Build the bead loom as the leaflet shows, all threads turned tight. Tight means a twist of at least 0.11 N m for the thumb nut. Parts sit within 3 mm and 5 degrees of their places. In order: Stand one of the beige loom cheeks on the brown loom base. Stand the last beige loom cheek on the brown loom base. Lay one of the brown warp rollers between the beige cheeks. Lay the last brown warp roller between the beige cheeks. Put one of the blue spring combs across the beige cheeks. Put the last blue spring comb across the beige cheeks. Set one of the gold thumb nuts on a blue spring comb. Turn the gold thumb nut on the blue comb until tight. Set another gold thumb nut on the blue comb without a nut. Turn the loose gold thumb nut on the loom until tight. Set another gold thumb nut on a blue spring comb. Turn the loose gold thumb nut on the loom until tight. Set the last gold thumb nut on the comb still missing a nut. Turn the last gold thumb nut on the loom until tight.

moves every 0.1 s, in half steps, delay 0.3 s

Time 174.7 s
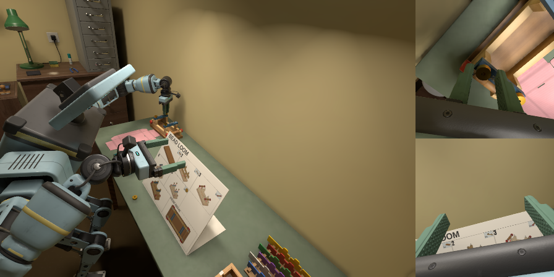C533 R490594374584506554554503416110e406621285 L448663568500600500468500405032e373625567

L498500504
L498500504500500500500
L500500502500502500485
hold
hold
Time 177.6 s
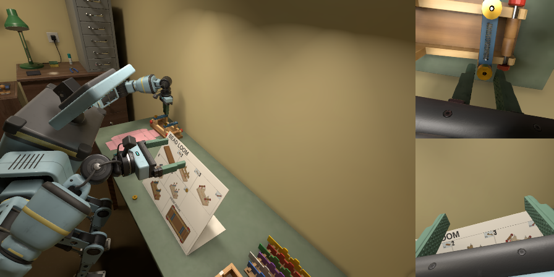C533 R490593374584506554554503416110e406621285 L448663569500600500427500569028e373626567

Re500502500 L500500500500388500500e498496500
L500500500500388500500
L500498500500388500500
L500500500500386500500
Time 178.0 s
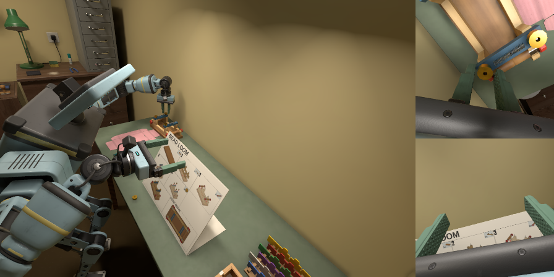C533 R490594374584506555554503416110e406621285 L448663569500600500400500490028e373625567

L500502500500388500500
Re500500500 L500502500500396500485e498494500
L500502500500436500500
L500500500500478500500
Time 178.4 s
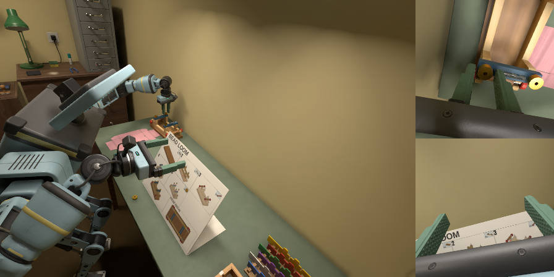C533 R490593374584506554554503416110e406621285 L448663569500600500434500425028e373626567

L500500500500496500500
L500500500500508500500
L500500500500548500490
L500500500500590500500
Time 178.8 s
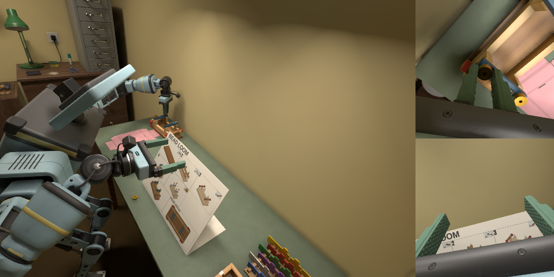C533 R490594374584506554554503416110e406621285 L448663569500600500468500405021e373625567

L500500500500608500500
L500500500500612500500
L500500500500612500500e500498502
L500500500500612500500
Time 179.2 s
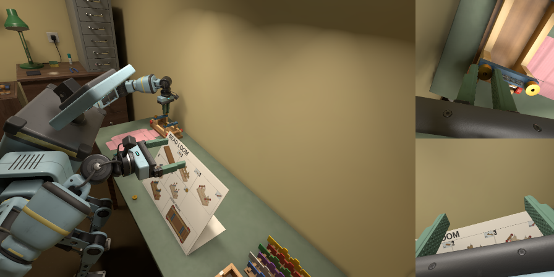C533 R490594374584506554554503416110e406621285 L448663569500600500422500437021e373626567

L500500500500612500500
L500500500500614500500
Re500502500 L500500500500614500500e500496500
L500500500500612500500
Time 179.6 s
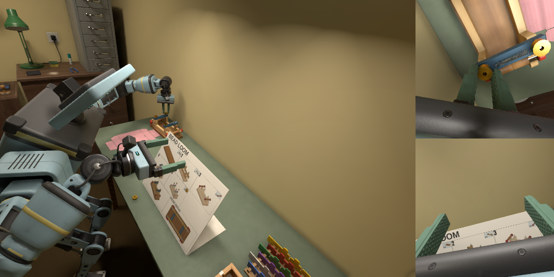C533 R490594374584506554554503416110e406621285 L448663569500600500401500517021e373626567

L500500500500612500500
L500500500500604500510
L500500500500564500507
L500500500500524500500
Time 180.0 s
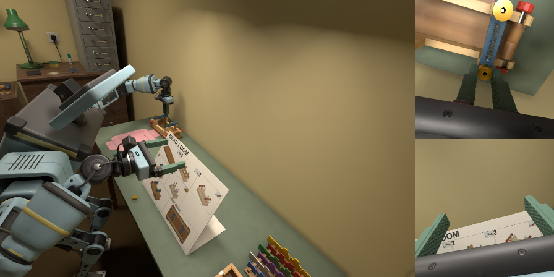C533 R490594374584506554554503416110e406622285 L448663569500600500449500586021e373626567

hold
L500500500500492500500
L500500500500450500500
L500500500500410500500e498496502
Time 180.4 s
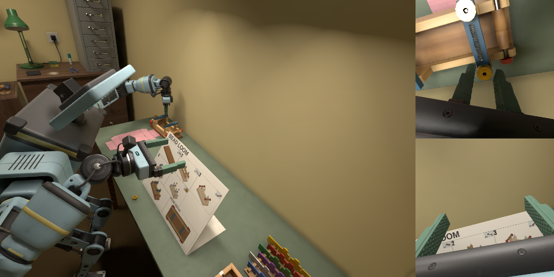C533 R490593374584506554554503416110e406621285 L448663569500600500476500597028e373626567

L500498500500392500500
L500498500500388500500
L500500500498386500500
Re500500500 L500500500498388500500e498494500
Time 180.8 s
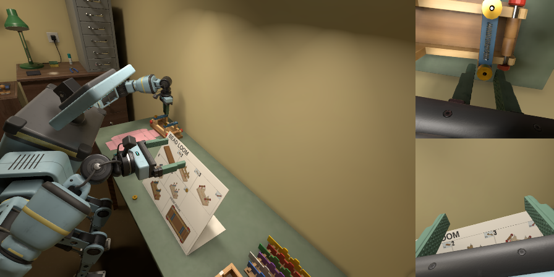C533 R490593374584506554554503416110e406621285 L448663569500600500427500569028e373626567

L500500500500388500500
L500498500500388500500
L500500500500388502500
L500502500500388502500
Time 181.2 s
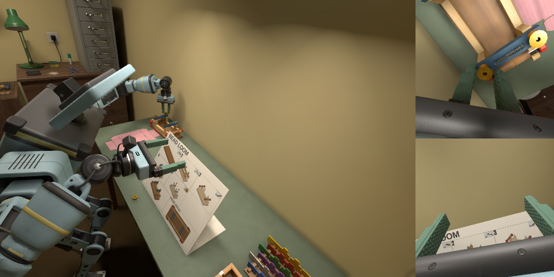C533 R490594374584506554554503416110e406621285 L448663569500600499401500490028e373625567

L500502500500388500500
Re500500500 L500502500500394500485e496494500
L500500500500434500500
L500500500500478500500
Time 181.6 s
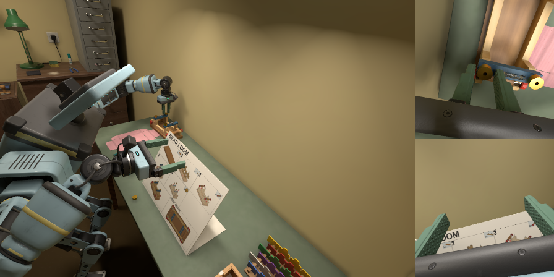C533 R490594374584506554554503416110e406621285 L448663569500600499442500419028e373626567

hold
hold
hold
hold
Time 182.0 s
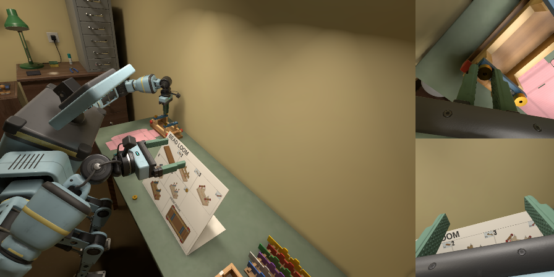C533 R490594374584506554554503416110e406621285 L448663569500600499468500405021e373625567

hold
hold
L500498498
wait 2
L500500500500546500500
L500500500500594500500
L500500500500612500500
L500500500500612498500
L500500500500612498500
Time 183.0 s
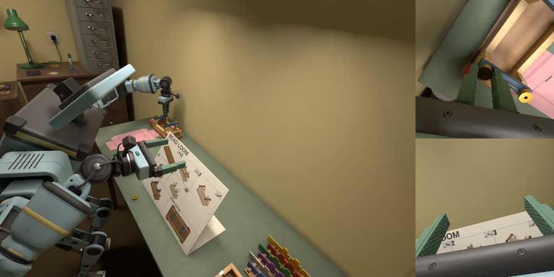C533 R490594374584506554554503416110e406621285 L448663569500600500437500422021e373625567

Re500500500 L500500500500612500500e500496500
L500500500500612500500
L500500500500612500500
L500500500500612500500
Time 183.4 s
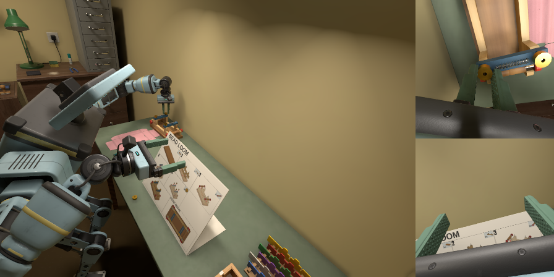C533 R490594374584506554554503416110e406621285 L448663569500600500400500496021e373626567

L500500500500614500500
L500500500500614500500e498496502
L500500500500604498510
L500500500500564498507
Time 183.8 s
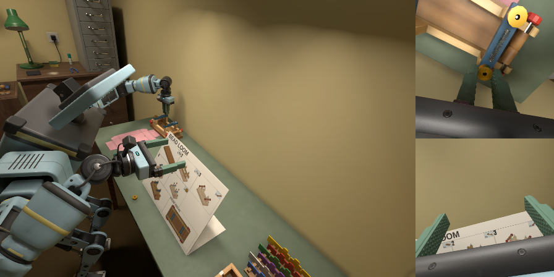C533 R490594374584506554554503416110e406621285 L448663569500600500432500573021e373626567

L498500500500522500500
hold
L500500500500492500500
L500500500500452500500
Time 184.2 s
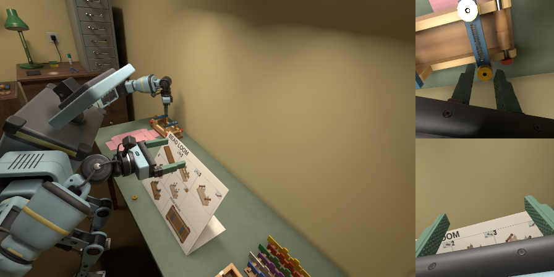C533 R490594374584506554554503416110e406621285 L448663569501600500475500597028e372626567

L500498500500410500500
L500498500500392502500
Re500502500 L500498500500388502500e502494500
L502500500500388500500
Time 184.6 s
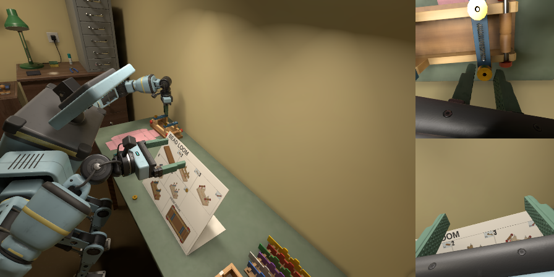C533 R490594374584506554554503416110e406621285 L447663569501600500443500582028e372626567

L500498500500388500500
L500500500500388500500
L500500500500388500500
L500500500500388500500e498496502
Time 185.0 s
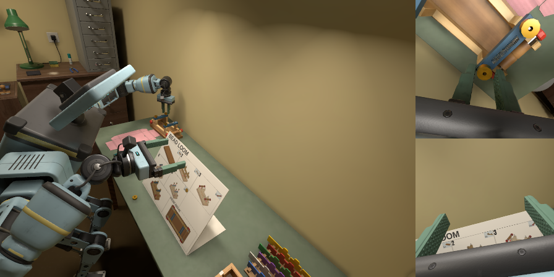C533 R490593374584506554554503416110e406621285 L448663569500600500401500511028e373626567

L500502500500388500500
L500502500500388500500
L500502500500394500485
L500500500500434500500
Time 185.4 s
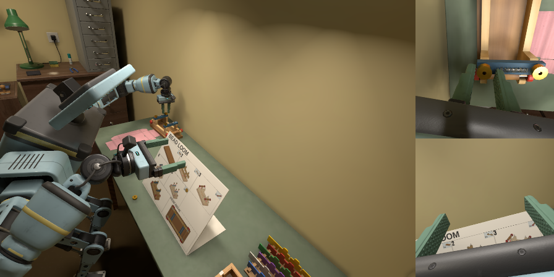C533 R490593374584506554554503416110e406621285 L448663569500600500426500433028e373625567

L500500500500478500500
hold
L500500500500508500500
Re500502500 L500500500500548500500e498494500
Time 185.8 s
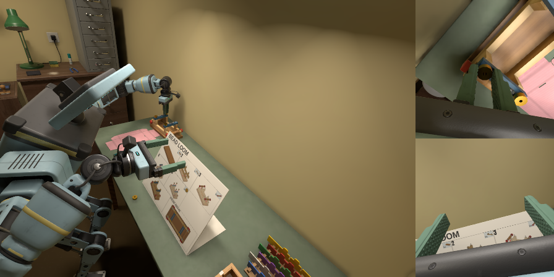C533 R490594374584506554554503416110e406621285 L448663569500600500468500405021e373626567

L500500500500590500500
L500500500500608500500
L500500500500612500500
L500500500500614500500
